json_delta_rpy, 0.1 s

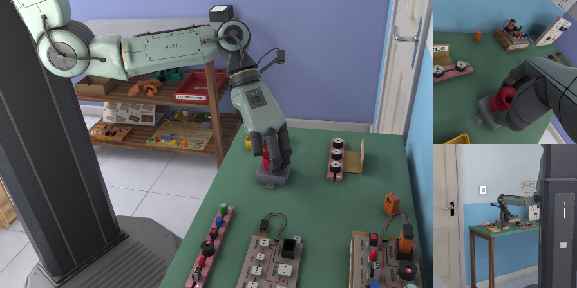R 489 260 50, 4 7 -100, 83 -56 0, 36, tips 20 27 148, 30 83 150, 7 83 150, -14 51 67. Base. Camera 897 -296 529, -61 58 -53, 73 67 -10

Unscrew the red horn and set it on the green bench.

{"arm": {"rotation": {"roll": 0.0, "pitch": 0.1, "yaw": 7.2}, "grip": 0.19}}
